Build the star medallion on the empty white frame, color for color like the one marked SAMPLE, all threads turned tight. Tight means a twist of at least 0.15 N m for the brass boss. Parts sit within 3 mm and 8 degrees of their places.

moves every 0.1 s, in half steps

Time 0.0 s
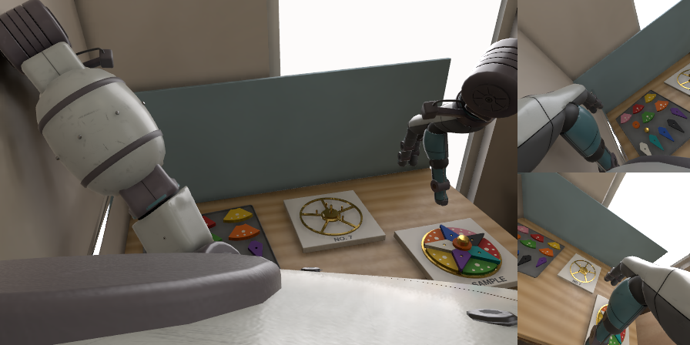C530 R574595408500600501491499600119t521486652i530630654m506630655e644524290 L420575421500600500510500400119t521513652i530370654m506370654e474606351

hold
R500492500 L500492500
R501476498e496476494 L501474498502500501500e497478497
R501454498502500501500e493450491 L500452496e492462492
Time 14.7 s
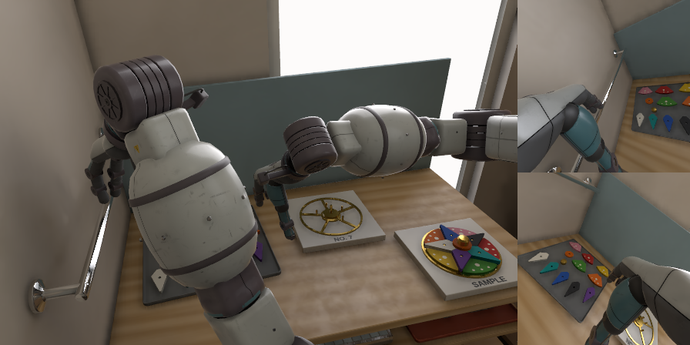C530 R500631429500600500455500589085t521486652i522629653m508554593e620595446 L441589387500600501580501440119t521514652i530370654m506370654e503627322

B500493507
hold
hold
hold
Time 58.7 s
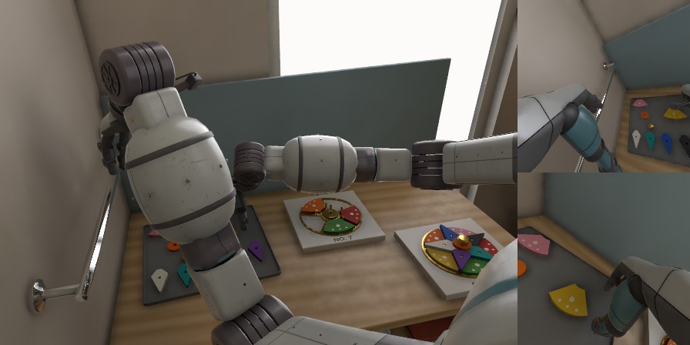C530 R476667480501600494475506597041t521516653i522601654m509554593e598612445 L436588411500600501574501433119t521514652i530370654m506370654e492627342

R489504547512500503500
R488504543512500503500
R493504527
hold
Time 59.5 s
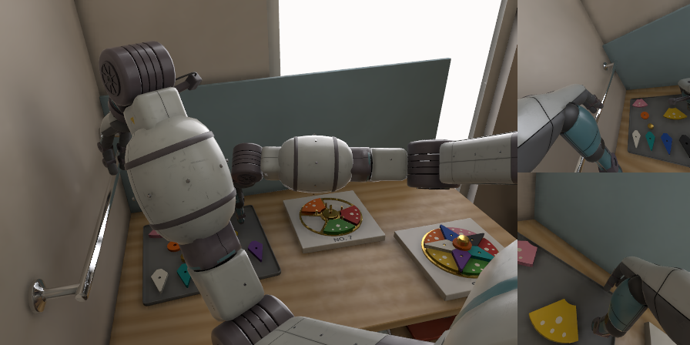C530 R474668489500600501475499597041t521516653i522601654m509554593e596612445 L436588411500600501574501433119t521514652i530370654m506370654e492627342

R492500488e497496501
R485500479
R479498472
R480500470
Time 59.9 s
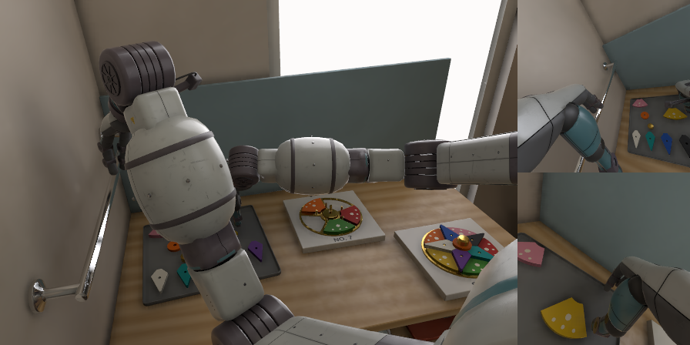C530 R471668485500600502475498597041t521516653i522601654m509554593e594612445 L436589411500600501574501433119t521514652i530370654m506370654e492627342

R480500470
R480502470
R481500473
R479500472
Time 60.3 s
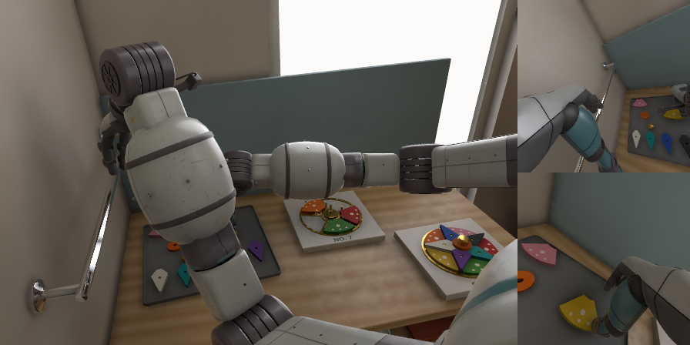C530 R467668479500600501475499597041t521516653i522601654m509554593e591614443 L436589411500600501574501433119t521514652i530370654m506370654e492627342

R479500472
R480500470
R481500473500502500500e483500495
R483502473
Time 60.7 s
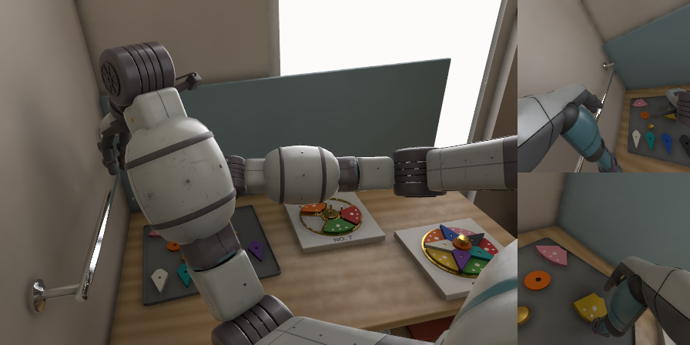C530 R463668473500600502476498597041t521516653i522601654m509554593e587615441 L436589411500600501574501433119t521514652i530370654m506370654e492627342

R487510484
R496520494
R500524500
R502522501
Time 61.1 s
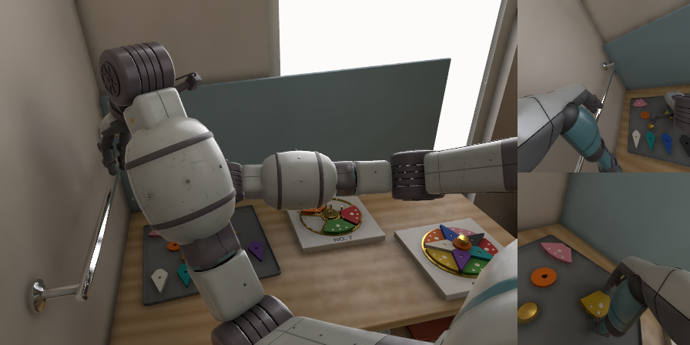C530 R462671471500600501476499597041t521516653i522601654m509554593e585616440 L436589411500600501574501433119t521514652i530370654m506370654e492627342

R500514500
hold
hold
hold
Rt500504500i500496500
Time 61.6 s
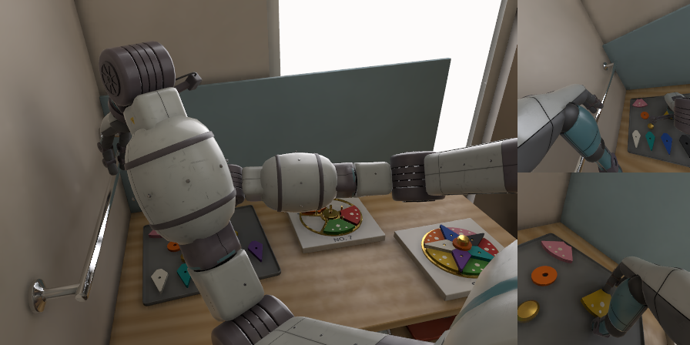C530 R462673471500600501476499597041t521516653i522600654m509554593e585617439 L436589411500600501574501433119t521514652i530370654m506370654e492627342

Rt500505500i500495500
Rt500505500
Rt500505500i500496500
Ri500496500
Rt500504500i500496500
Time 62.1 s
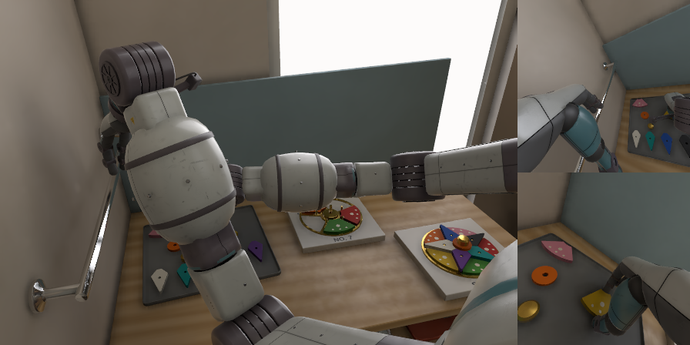C530 R462672471500600501476499597034t521520653i522594655m509554593e585617439 L436589411500600501574501433119t521514652i530370654m506370654e492627342

Rt500502500i500499500
Rt501506499i501496499m500500497
R500498500m500499496
R500490500t500507499i500495499
R499468502m500500496
R499440502t500505500i500494500m500500496
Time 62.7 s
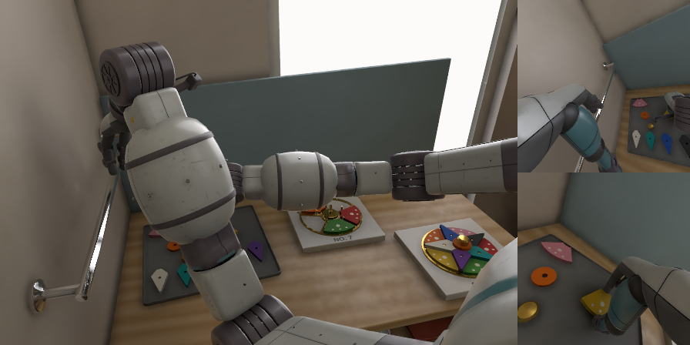C530 R462670471500600501476499597032t521521653i521594654m509553588e586616440 L436589411500600501574501433119t521514652i530370654m506370654e492627342

R515422500502510501500m500500496e507472518
R548418501500528500500m500500496
R581434504500546500500
R609466505498562499500m500501497
